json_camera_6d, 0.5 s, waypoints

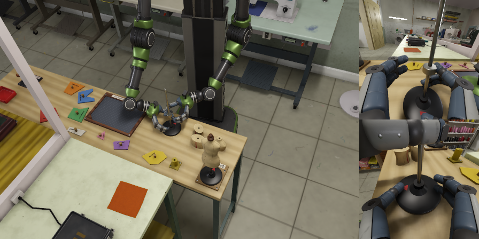R -52 27 1676, 73 66 -18, -63 55 -55, 60, tips 0 -40 145, 12 38 147, -12 37 146. L -36 -14 1596, -57 66 -48, -81 -41 41, 51, tips 0 37 146, 12 -31 147, -12 -31 146. Base. Camera 1338, -8 -63 -78
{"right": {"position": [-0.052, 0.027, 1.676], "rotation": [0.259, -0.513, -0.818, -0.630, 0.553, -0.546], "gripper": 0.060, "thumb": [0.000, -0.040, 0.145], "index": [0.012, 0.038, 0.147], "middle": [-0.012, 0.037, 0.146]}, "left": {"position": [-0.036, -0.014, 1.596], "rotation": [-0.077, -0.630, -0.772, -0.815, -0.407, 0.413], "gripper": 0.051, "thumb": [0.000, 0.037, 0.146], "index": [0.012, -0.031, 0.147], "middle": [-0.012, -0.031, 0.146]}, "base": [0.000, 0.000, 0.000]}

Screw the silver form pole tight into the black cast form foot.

{"right": {"position": [-0.051, 0.035, 1.691], "rotation": [0.302, -0.486, -0.820, -0.630, 0.545, -0.554], "gripper": 0.066, "thumb": [0.000, -0.041, 0.146], "index": [0.012, 0.038, 0.146], "middle": [-0.012, 0.046, 0.147]}, "left": {"position": [-0.050, -0.024, 1.608], "rotation": [-0.078, -0.628, -0.774, -0.806, -0.417, 0.420], "gripper": 0.038, "thumb": [0.000, 0.025, 0.145], "index": [0.012, -0.031, 0.146], "middle": [-0.012, -0.031, 0.146]}, "base": [0.000, 0.000, 0.001]}
